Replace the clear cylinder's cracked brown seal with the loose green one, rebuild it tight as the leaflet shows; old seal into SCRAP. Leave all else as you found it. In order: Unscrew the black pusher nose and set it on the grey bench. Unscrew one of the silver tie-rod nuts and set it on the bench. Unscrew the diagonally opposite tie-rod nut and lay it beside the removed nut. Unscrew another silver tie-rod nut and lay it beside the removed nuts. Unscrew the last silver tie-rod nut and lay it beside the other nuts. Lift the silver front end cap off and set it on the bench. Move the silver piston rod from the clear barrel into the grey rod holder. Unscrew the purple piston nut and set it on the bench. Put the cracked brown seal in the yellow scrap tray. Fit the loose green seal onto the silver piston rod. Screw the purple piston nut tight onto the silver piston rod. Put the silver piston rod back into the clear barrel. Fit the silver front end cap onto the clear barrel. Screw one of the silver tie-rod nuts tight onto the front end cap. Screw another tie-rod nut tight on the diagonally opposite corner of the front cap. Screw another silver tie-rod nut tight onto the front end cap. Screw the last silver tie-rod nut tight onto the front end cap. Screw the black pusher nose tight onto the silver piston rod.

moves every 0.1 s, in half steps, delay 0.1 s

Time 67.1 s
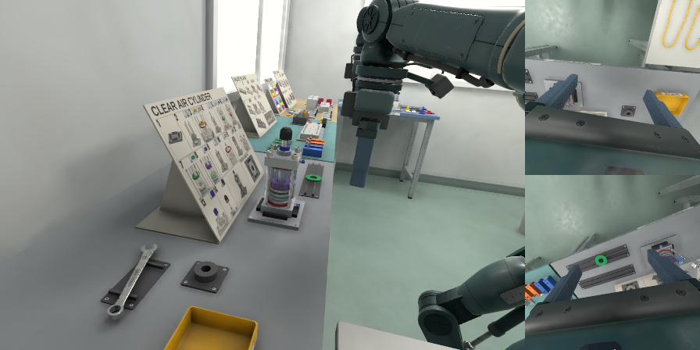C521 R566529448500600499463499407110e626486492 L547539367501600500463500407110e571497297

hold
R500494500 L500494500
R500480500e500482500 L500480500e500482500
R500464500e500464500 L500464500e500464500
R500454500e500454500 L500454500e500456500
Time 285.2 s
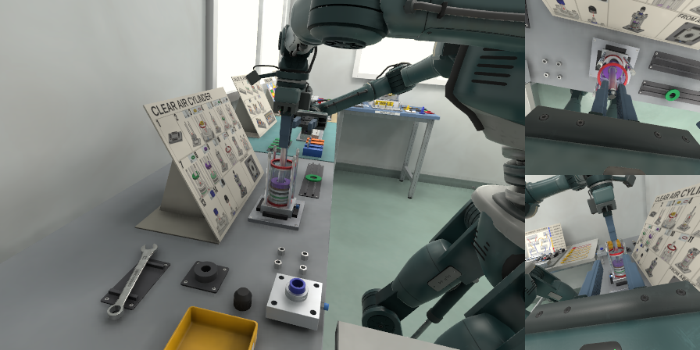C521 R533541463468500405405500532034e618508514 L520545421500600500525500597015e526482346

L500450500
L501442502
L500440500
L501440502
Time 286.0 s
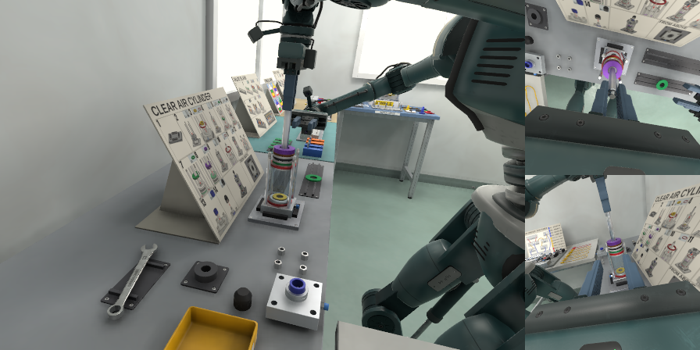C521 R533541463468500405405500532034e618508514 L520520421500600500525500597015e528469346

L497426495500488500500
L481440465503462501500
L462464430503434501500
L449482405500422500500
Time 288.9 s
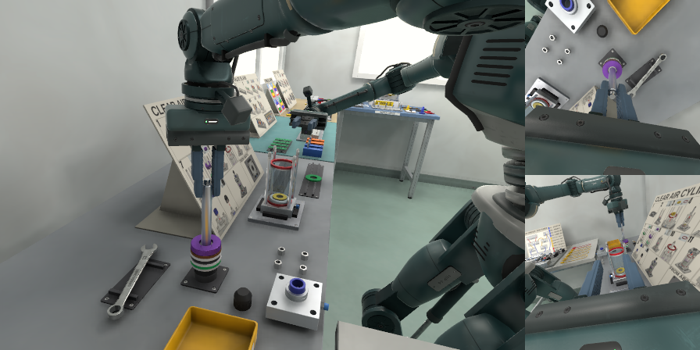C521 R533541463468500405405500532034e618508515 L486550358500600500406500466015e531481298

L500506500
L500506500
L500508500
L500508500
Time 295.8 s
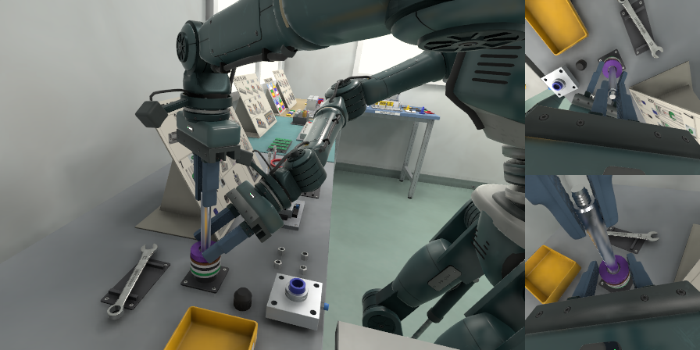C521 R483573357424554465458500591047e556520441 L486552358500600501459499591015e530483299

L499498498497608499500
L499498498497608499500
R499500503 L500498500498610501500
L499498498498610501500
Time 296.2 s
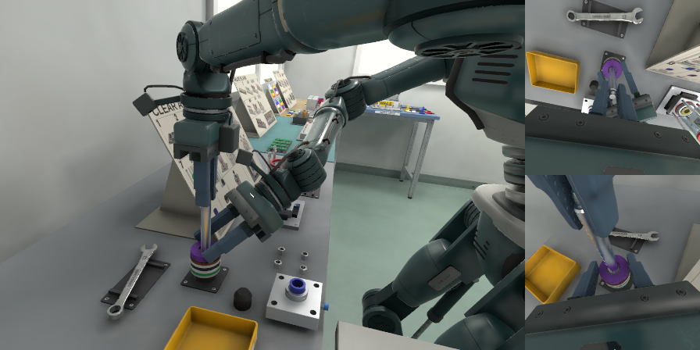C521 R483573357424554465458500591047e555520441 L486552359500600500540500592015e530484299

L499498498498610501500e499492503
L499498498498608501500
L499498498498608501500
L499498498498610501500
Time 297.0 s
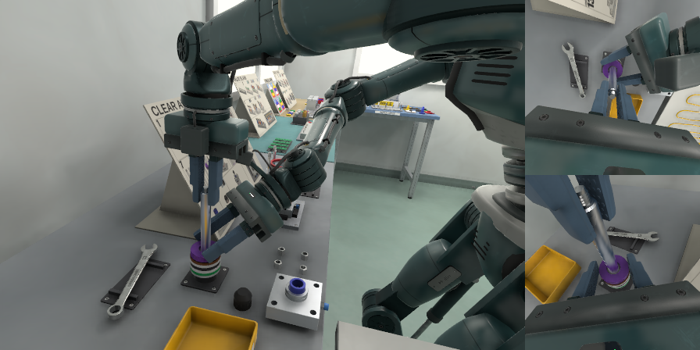C521 R483572357424554465458500591047e555520441 L486552359500600501582500442015e530485298

L499498498498610501500
L499498498498610501500
L499498498498610501500e501492502
L499498498496610502500
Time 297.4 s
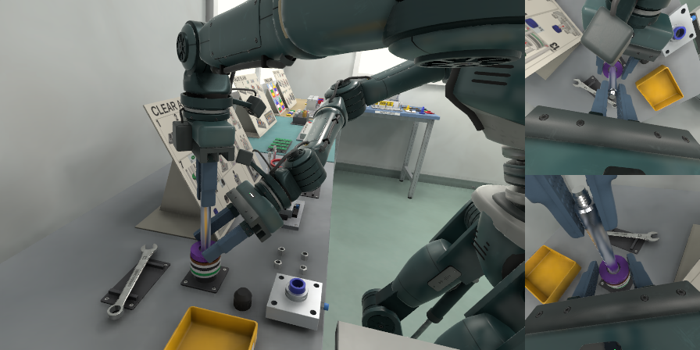C521 R483572357424554465458500591047e555520441 L486552358500600501512501401015e530485298

L500498500496610502500
L500498500498610501500
L499498498497600499510
L499498498498562501500
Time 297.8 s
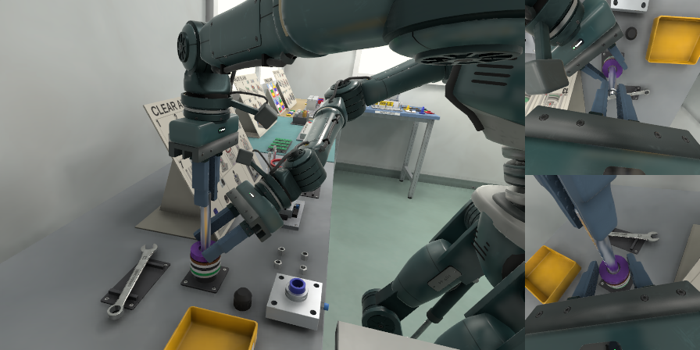C521 R483572357424554465458500591047e555520441 L486552358500600501444501417016e530485298

L501500502498522501500
hold
L500500500500492500500
L500500500500450500500
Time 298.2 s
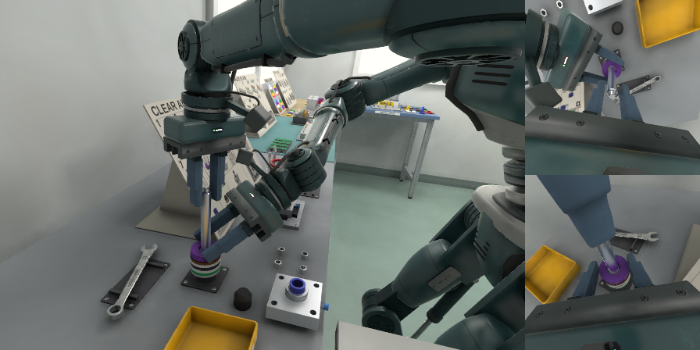C521 R483572357424554465458500591047e555520441 L486552358500600500430500429025e530485298

L500500500500406500500
L500500500503388501500
L500500500503384501500e502494499
L500500500502382499500
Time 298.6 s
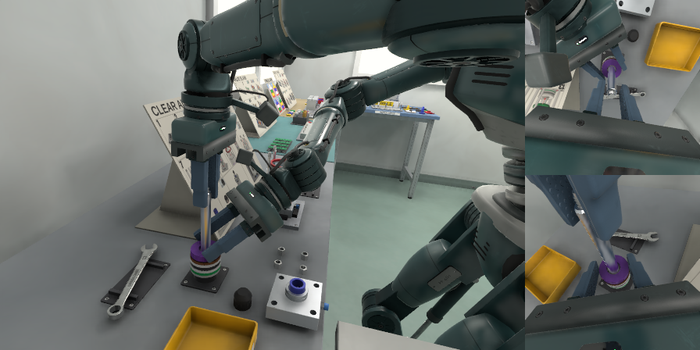C521 R483572357424554465458500591047e555520441 L486552358500600500492500400025e530485298

L498500501500382500500
L500500500500384500500
L500500500501384502500
L500500500501382502500e502494499
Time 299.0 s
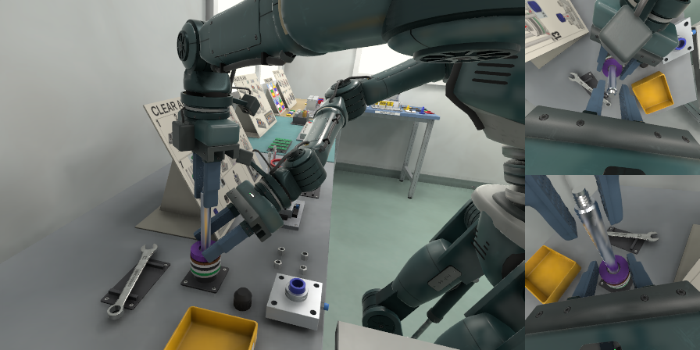C521 R483572357424554465458500591047e555520441 L486552358500600500580500440025e530485299

L500500500503382501500
L498498501503382501500
L500500500503384501500
L501500502500384500500e499494503
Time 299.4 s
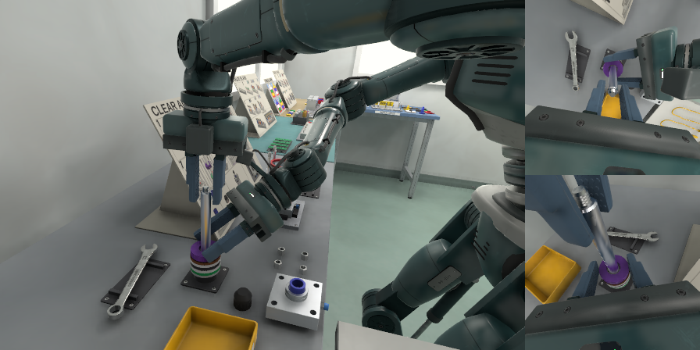C521 R483572357424554465458500591047e555520441 L486552358500600500597500525025e530485298

L500500500500384500500
L498500501501384502500
L500500500503382501500
L500500500503382501500e500494500
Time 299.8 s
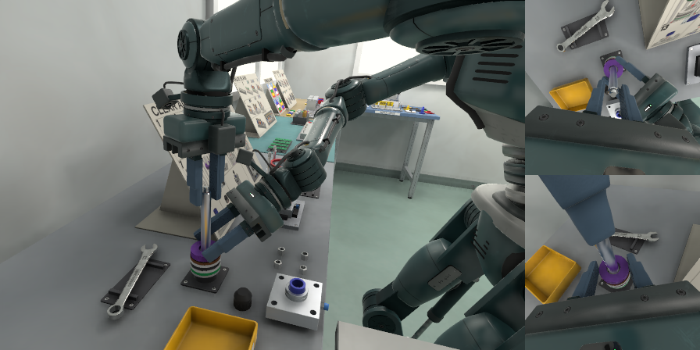C521 R483572357424554465458500591047e556520441 L486552358500600500551500586025e530484298

L500500500500384500500
L501498502500384500500
L500500500501382502500
L499500498503382501500
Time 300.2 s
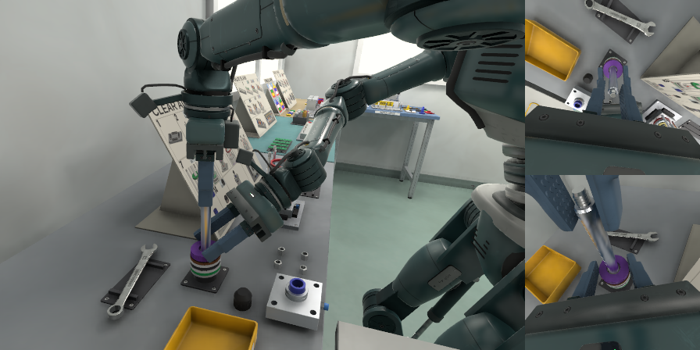C521 R483572357424554465458500591047e556520441 L486552358500600500465500594025e530483299

L500500500502384499500e499496503
L500500500502384499500
L498500501500392500475
L498500501500430500500
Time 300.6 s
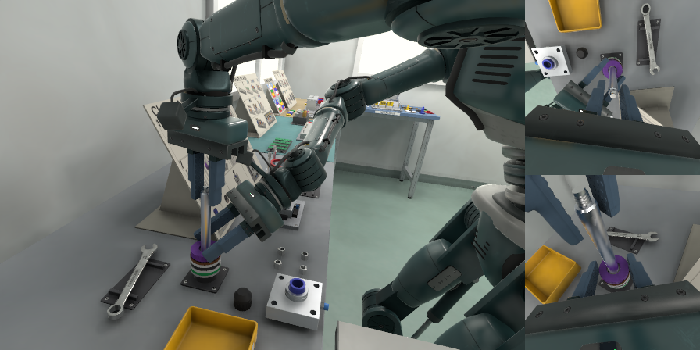C521 R483572357424554465458500591047e555520441 L486552358500600500406500533025e530483299

hold
L500500500
L500500500500508500500
L500500500500550500500
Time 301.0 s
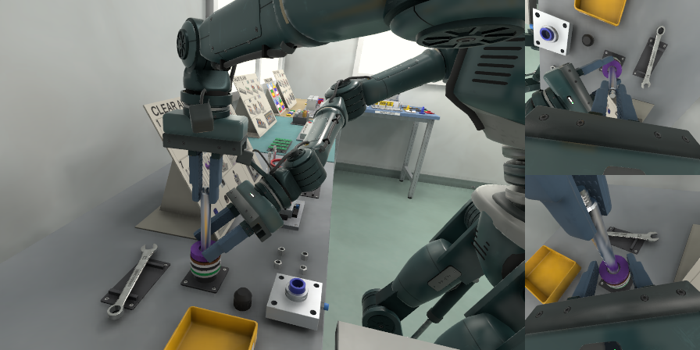C521 R483572357424554465458500591047e555520441 L486552358500600500401500514015e530483299

L500500500500594500500e500496500
L500500500500614500500
L500500500498618501500
L500500500497616499500
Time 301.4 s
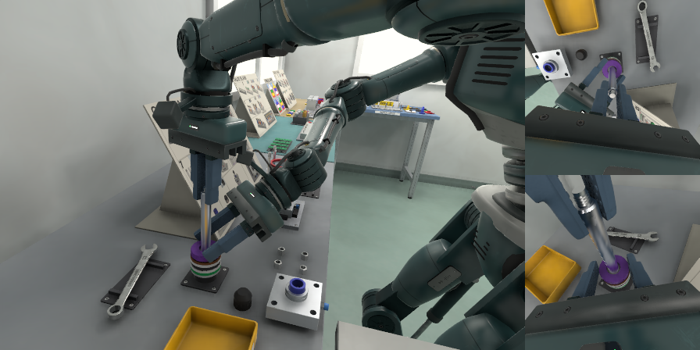C521 R483572357423554465458500591047e555520441 L486552358500600500442500581015e530483299

L500500500497618499500
L501500497497618499500
L501500497497618499500
L501500497497616499500
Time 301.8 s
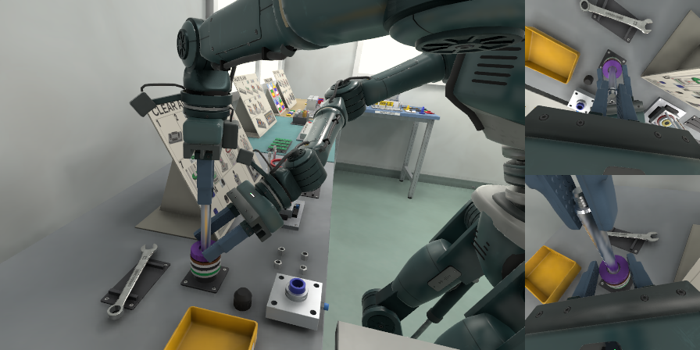C521 R483572357423554465458500591047e555520441 L486552359500600500516500599015e530484299

L499500498497616499500e499498503
R498500501 L501500497497618499500
L501500497497618499500
L498500496498616501500
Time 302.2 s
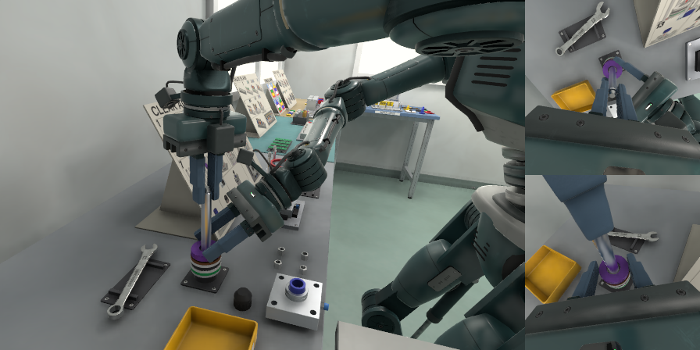C521 R483572357424554465458500591047e555520441 L486552359500600501592500539015e530484298

L498500496498616501500
L498500496496618502500e500498500
L498500496496618502500
L499500498497618499500
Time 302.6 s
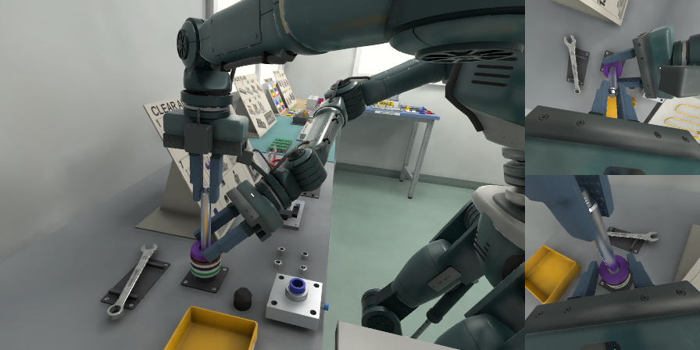C521 R483572357424554465458500591047e555520441 L486552359500600501588500453015e530485298

L499500498497616499500
L499500498498616501500
L499500498498618501500e500496500
L499500498498618501500
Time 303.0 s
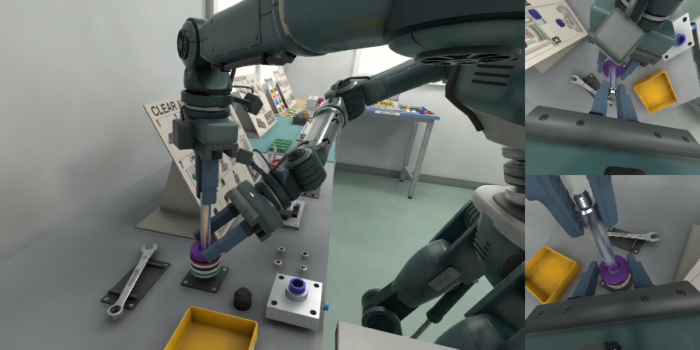C521 R483572357424554465458500591047e555520441 L486552359500600501530501405015e530485298

L499500498497616499500
L499500498497616499500
L497500499498610501500
L500500500498568501500
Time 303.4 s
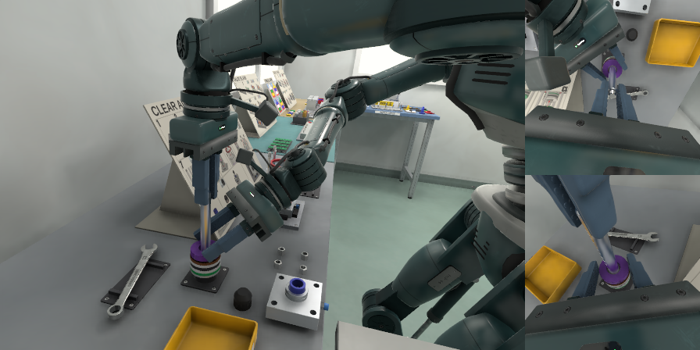C521 R483572357424554465458500591047e555520441 L486552358500600501445501417015e530486298

L500500500498524501500
hold
hold
L499500498498500501510
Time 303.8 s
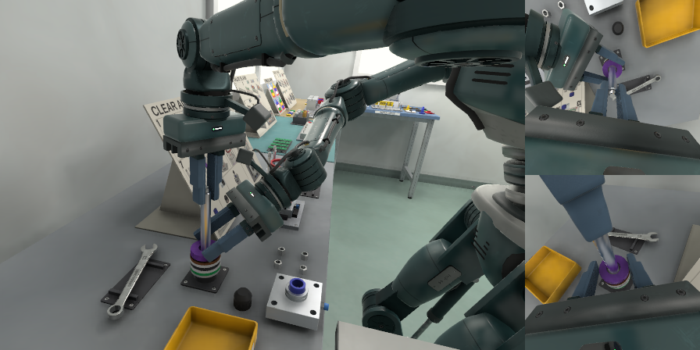C521 R483572357423554465458500591047e555520441 L486552358500600501429501429015e530486298

hold
hold
hold
L499500503500492500500
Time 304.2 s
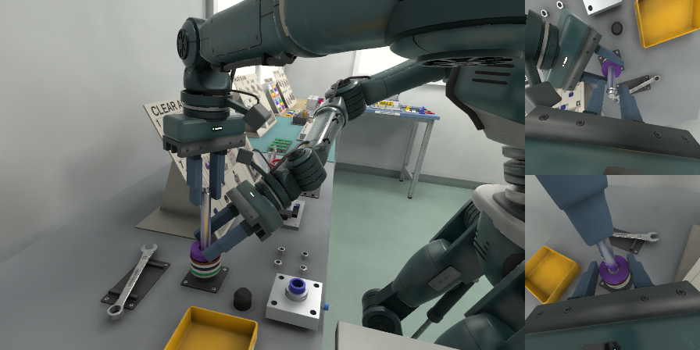C521 R483572357424554465458500591047e555520441 L486552358500600500429500429025e530485298

L499500503500450500500
Re498500501 L500500500500406500500e499492503
L500500500501388502500
L500498500501382502500
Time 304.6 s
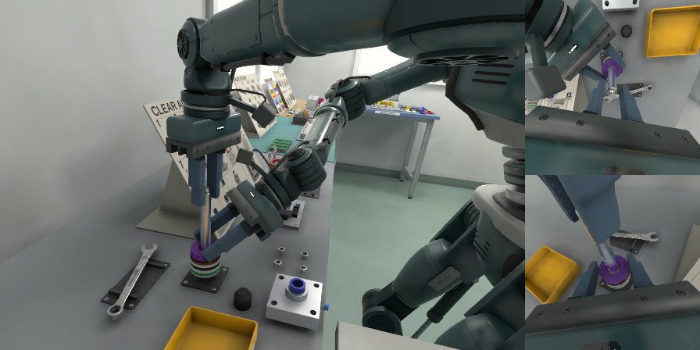C521 R483572357424554465458500591047e555520441 L486552358500600499470499405025e530485299

L500500500503382501500
L500500500503384501500
L500500500501384502500
L500500500500382500500e499494503
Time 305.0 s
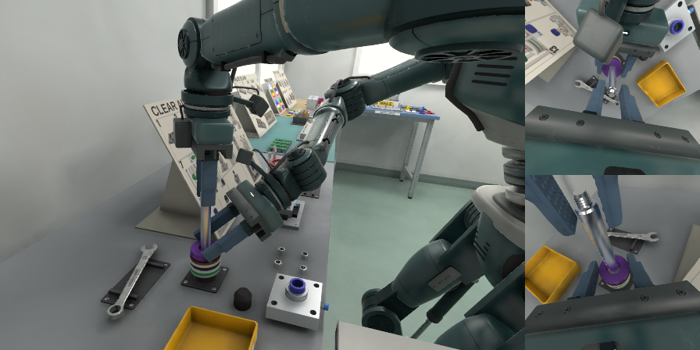C521 R483572357424554465458500591047e555520441 L486551358500600500556500417025e530485298

L498500501503382501500
L498498501503384501500
L500500500501384502500
L500500500501384502500e499492503
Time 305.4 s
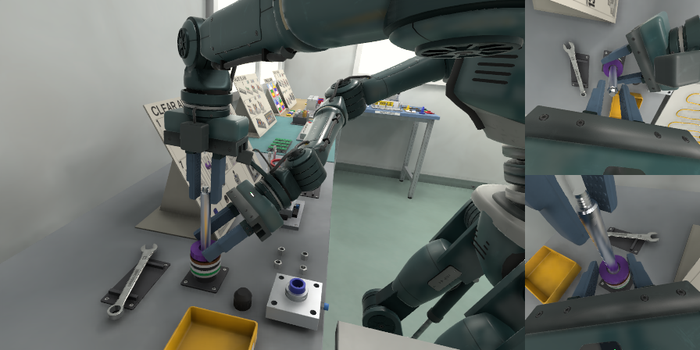C521 R483572357424554465458500591047e555520441 L486551358500600500600500502025e530484299

L500500500503382501500
L500500500503382501500
L500500500501382502500
L500500500500384500500
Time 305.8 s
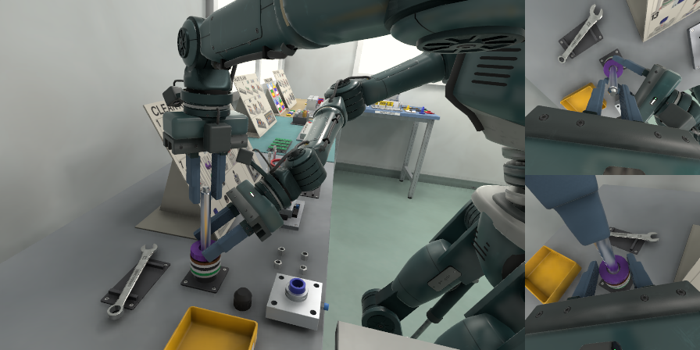C521 R483572357424554465458500591047e555520441 L486551358500600500569500573025e530483299

L500500500503384501500
L500500500503384501500e500494500
L500500500501384502500
L498498501500382500500
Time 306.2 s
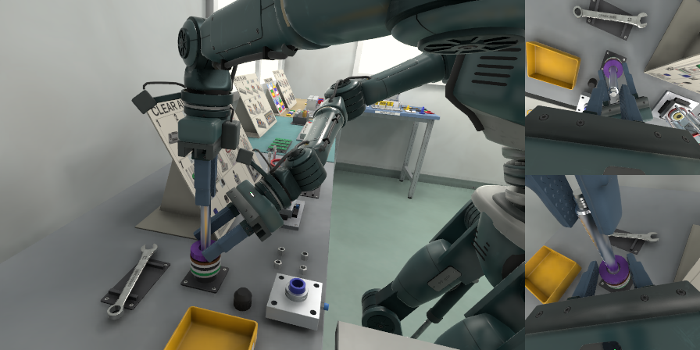C521 R483572357424554465458500591047e555520441 L486551358500600500487500599025e530483299

L500500500502382499500
L500500500503382501500
L500500500501384502500e499490503
L500500500500392500475
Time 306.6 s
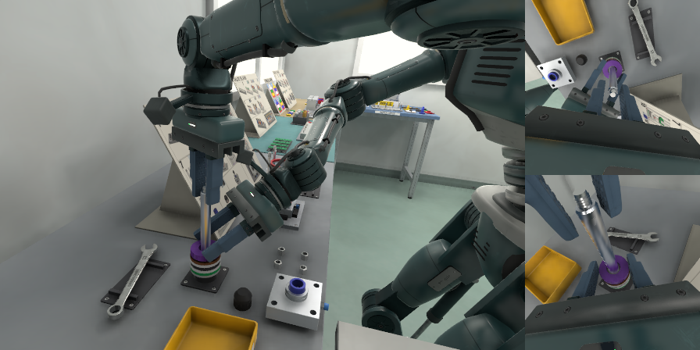C521 R483572357424554465458500591047e555520441 L486551358500600500414500552025e530482299

L498500501500432500500
hold
L500500500
L500500500500508500500
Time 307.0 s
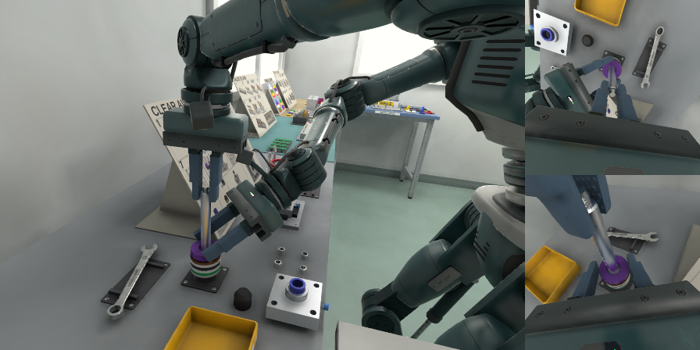C521 R483572357424554465458500591047e555520441 L486551358500600499401500513015e530482299

L500500500500550500500
L500500500499594498500
R501500502502500499500 L500500500499614498500
L500500500497616499500
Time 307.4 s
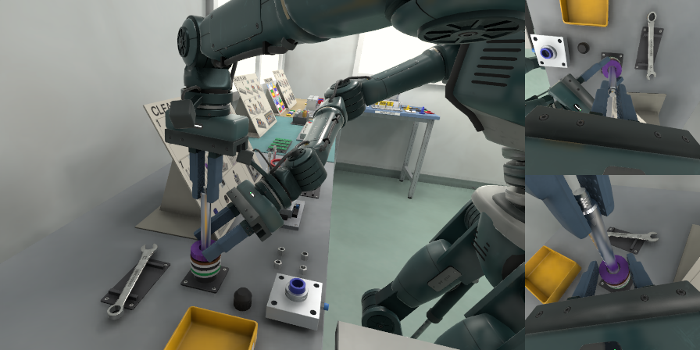C521 R483572357424554465458500591047e555520441 L486551358500600500425500566015e530482299

L500500500497616499500
L500500500497618499500
R498502501 L499500498499618498500e500498500
L501500497499618498500
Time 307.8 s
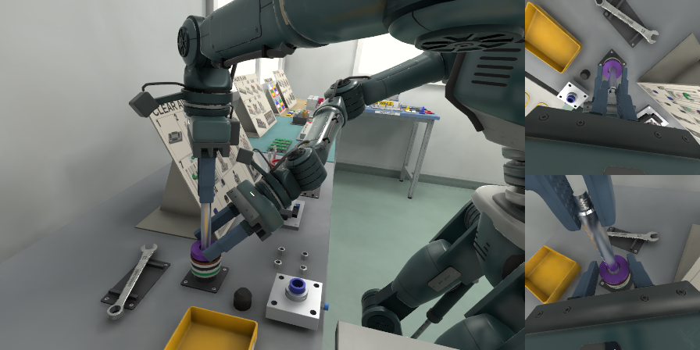C521 R483572357424554465458500591047e555520441 L485551359500600500505500600015e530483299

L502500499497616499500
L500500500497618499500
L499500498497618499500
L499500498497618499500
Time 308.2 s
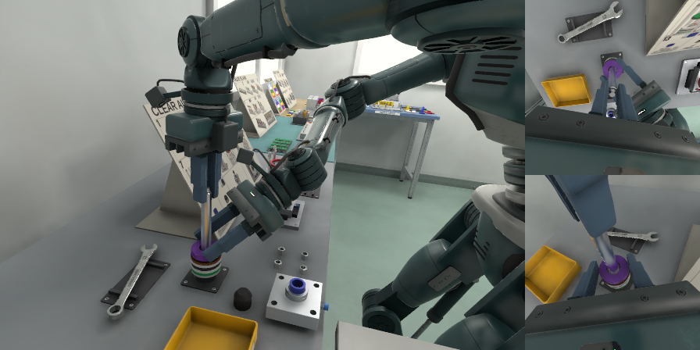C521 R483572357424554465458500591047e555519441 L486551359500600501574500568015e530484298

L499500498496618500500
R499502503 L499500498496618500500e499496503
L499500498497616499500
L498500496497616499500
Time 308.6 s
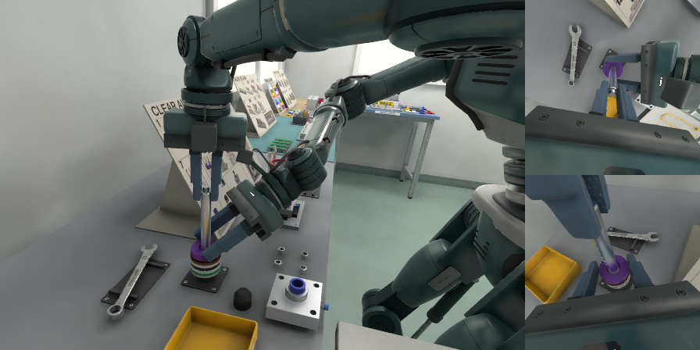C521 R483572357424554465458500591047e555519441 L486551359500600500599500485015e530484299

L498500496497618499500
L499500498498618501500
R499502503 L499500498498618501500
L497500499497616499500
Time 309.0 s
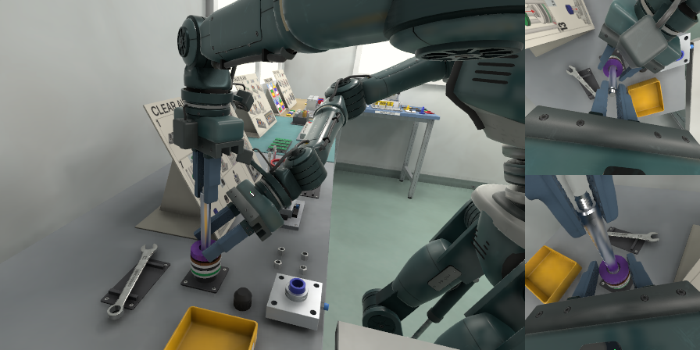C521 R483572357424554465458500591047e555519441 L486551358500600500550501413015e531485298

L497500499497616499500e500494504
R499502503 L499500498497618499500
L500500500496618500500
L500500500496610500510
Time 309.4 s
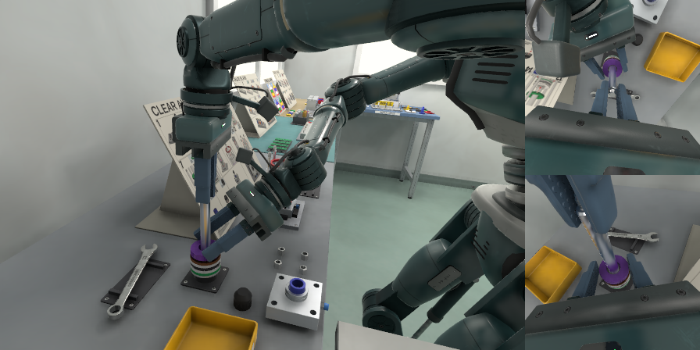C521 R483572357424554465458500591047e555519441 L486551358500600501464501407015e530485298

L500500500497568499500
L499500498498524501500
hold
L500502500500492500500
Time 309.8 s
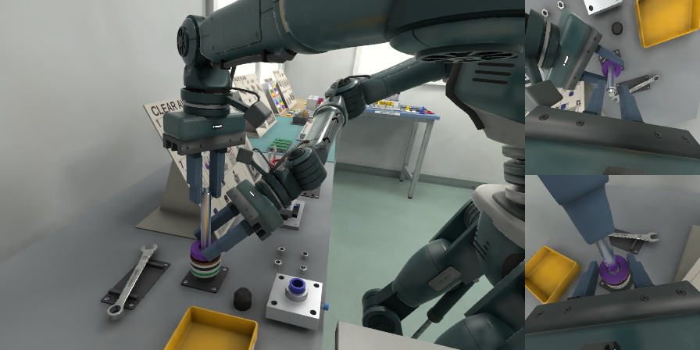C521 R483572357424554465458500591047e555519441 L486551358499600500429499430025e530485298

L499500503500450500500
L499500503500404500500
L500500500503386501500e501494502
L500500500503384501500
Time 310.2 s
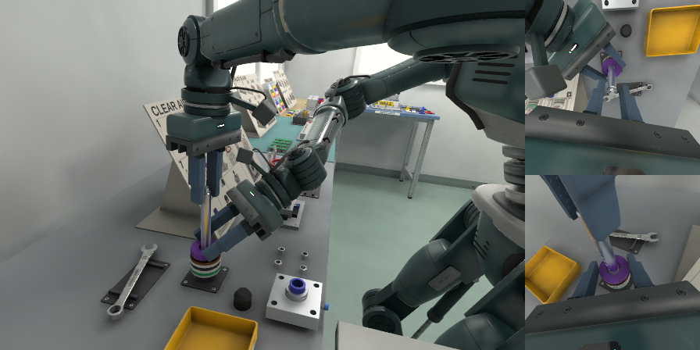C521 R483572357424554465458500591047e555519441 L486551358500600499470499404025e530484299

L500498500501384502500
L500500500501382502500
L500500500503382501500
L500500500503384501500
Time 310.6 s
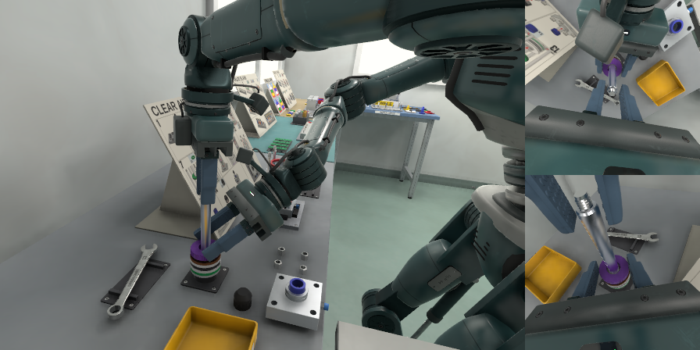C521 R483572357424554465458500591047e555520441 L486551358499600500565500424025e530484298

L500500500503384501500e500496500
L500500500503382501500
L500500500501384502500
L500500500500382500500
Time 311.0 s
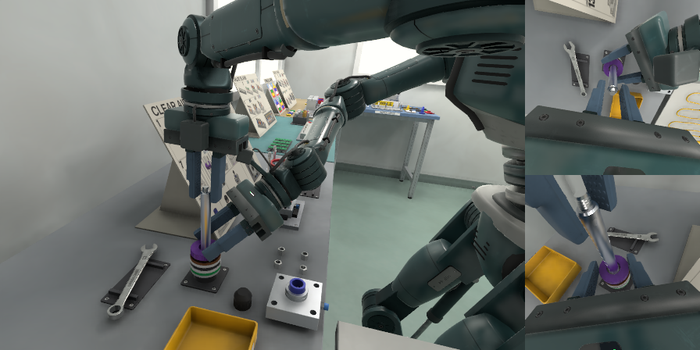C521 R483572357424554465458500591047e555520441 L486551358499600500600501502025e530484298

L500500500502382499500e499494503
L500500500503382501500
L500500500501384502500
L498498501501384502500
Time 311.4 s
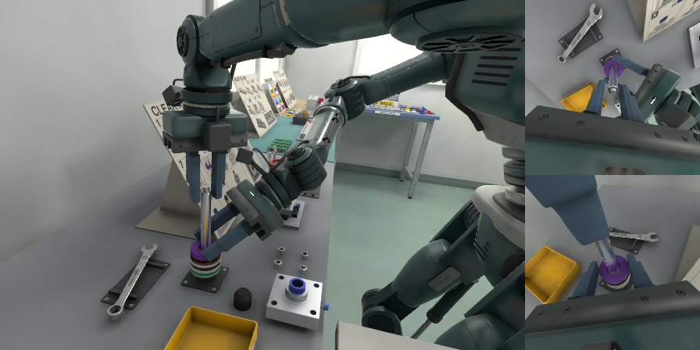C521 R483572357424554465458500591047e555520441 L486551358500600500569500573025e530483299

L498500501501384502500
L500500500501382502500e499490503
L500500500503382501500
L500498500503384501500
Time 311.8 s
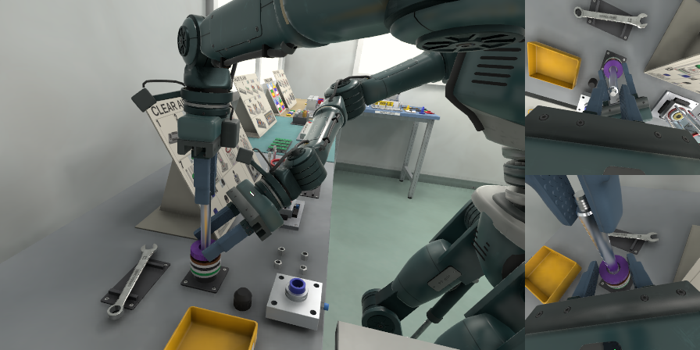C521 R483572357424554465458500591047e555520441 L486551358499600499487500599025e530482299

L500500500502384499500
L500500500500384500500
L500500500500384500500
L500500500501390502500
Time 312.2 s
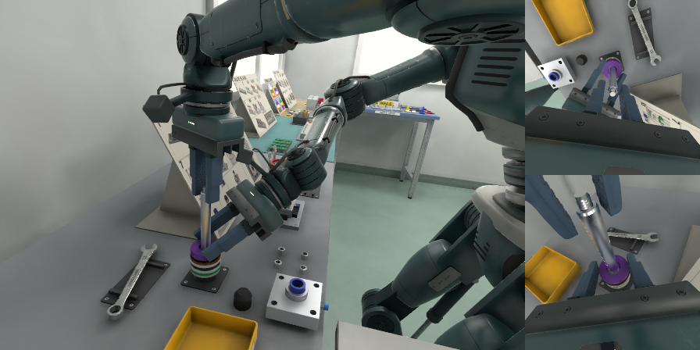C521 R483572357424554465458500591047e555520441 L486550358500600499409500543025e530482299

L498500501501432502500
L500500500500476500500
hold
hold
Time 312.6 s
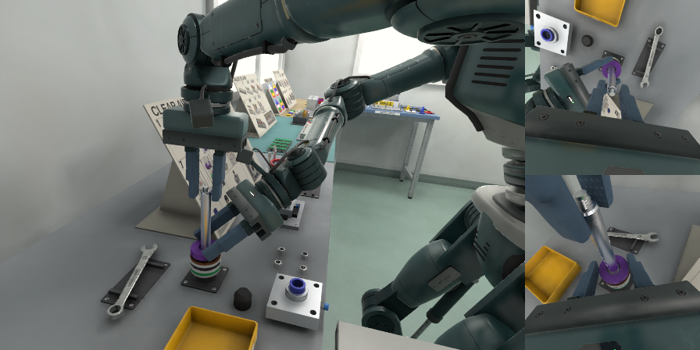C521 R483572357424554465458500591047e555520441 L486550358500600499401500513025e530482299

L498502501500502500475
hold
L500500500
hold
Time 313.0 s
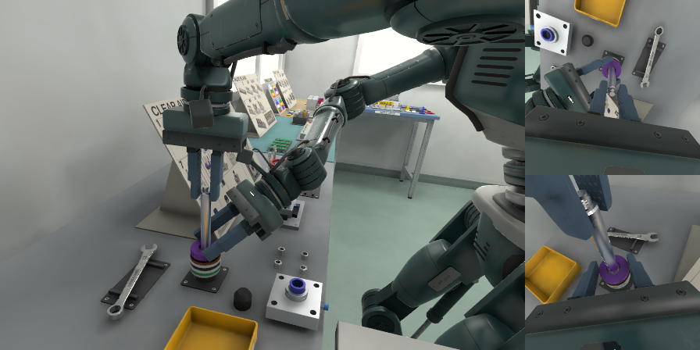C521 R483572357424554465458500591047e555520441 L486551358500600499401500513015e530482299

L500500500500508500500
L500500500500550500500e500494500
L500500500499594498500
L500500500499612498500
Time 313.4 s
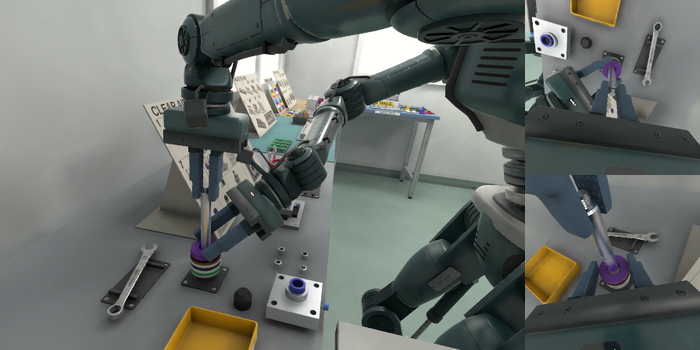C521 R483572357424554465458500591047e555520441 L486551358500600500413500549015e530482299

R498502501502502499500 L500500500499616498500
L500500500499618498500
L500500500497618499500
L500500500497618499500
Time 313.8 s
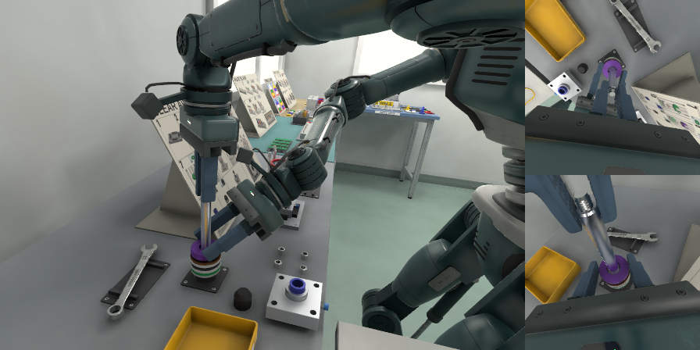C521 R483572357423555466459500591047e555519441 L486551359500600500482500598015e530483299

R498502501 L500500500497618499500e502494499
L501500497497618499500
L501500497497618499500
L501500497497618499500
